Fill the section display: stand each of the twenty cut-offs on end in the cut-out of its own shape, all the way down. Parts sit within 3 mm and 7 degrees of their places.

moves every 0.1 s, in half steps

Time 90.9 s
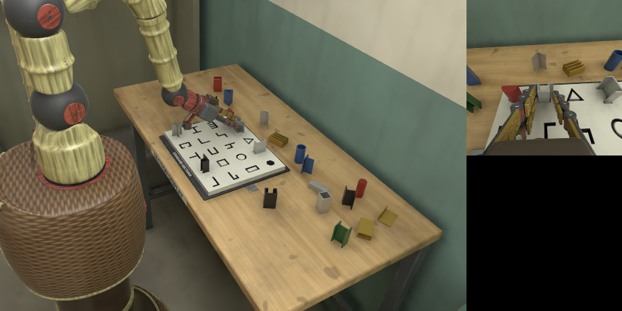C537 R509704562568562539549501413033e438563505

R465460493501496506500
R459442513499490514500
R471432549494480523500
R488440585488472531500
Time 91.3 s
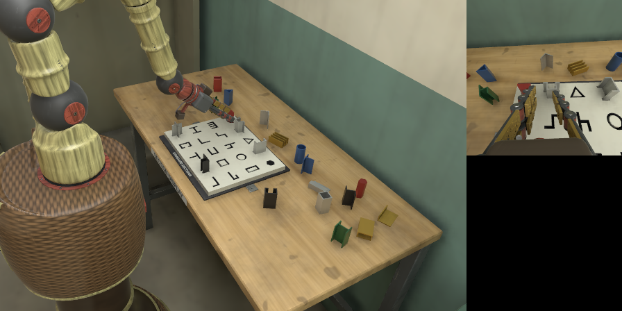C537 R502694565560568542554504416033e431553499

R503456599484468533507
R505472593481470531500
R503480579480474525500
R503484577480474522500
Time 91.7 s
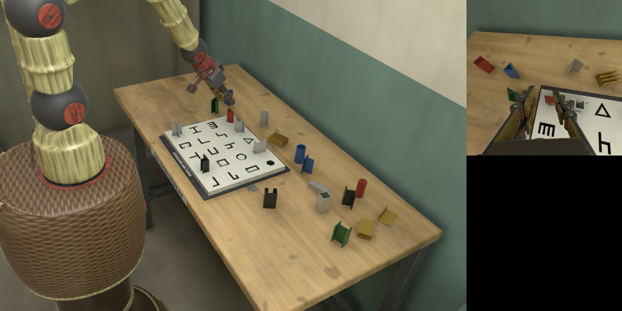C537 R503689584536583542568507427037e436548503

R502488578475474521500
R502492581473472522500
R502494584468472521500
R502500591465470521500
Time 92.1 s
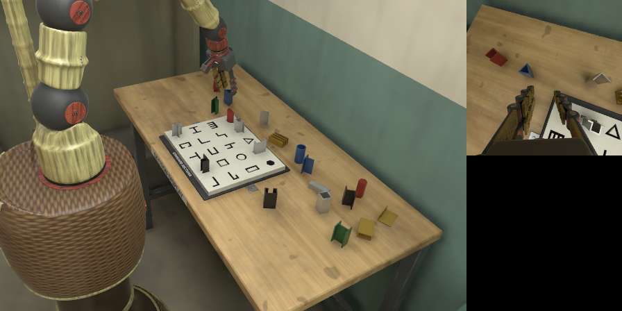C537 R503688600516594530580505440040e445551517

R502502597461470520500
R500510592461472517500
R500514580466478511500
R497520549478486505500
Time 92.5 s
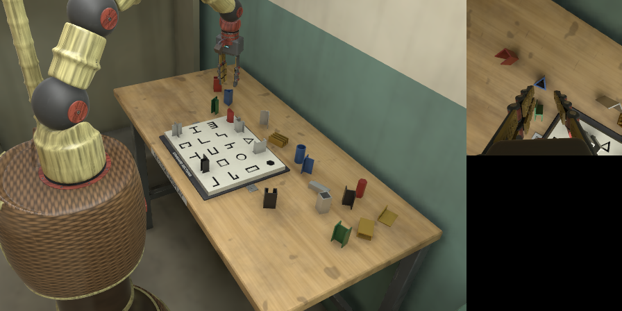C537 R504691619501600505590501456040e452568538

R497522520490492503500
R497514500
hold
hold
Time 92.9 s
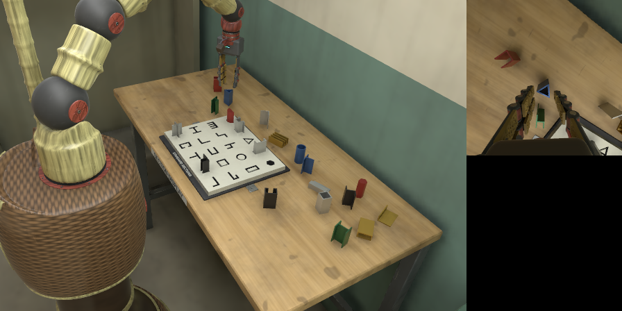C537 R504694622499600500591500459040e453574542

hold
hold
hold
R498514496
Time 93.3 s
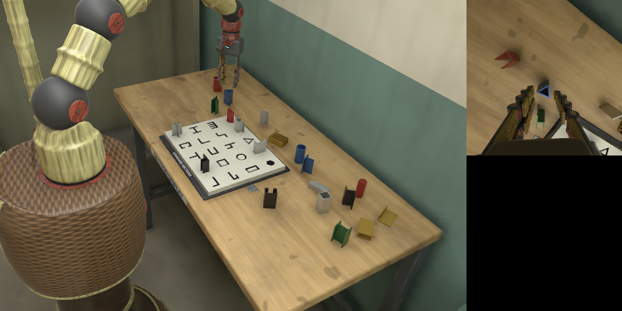C537 R504694622499600500591501459040e454574542

R498532496
R498546496
R498544499500500500468
R498534496
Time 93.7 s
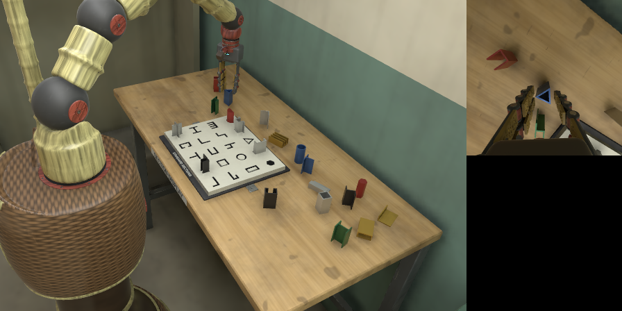C537 R504703622499600500591501459040e455579544

R498520496
R498506496
hold
Re502532504
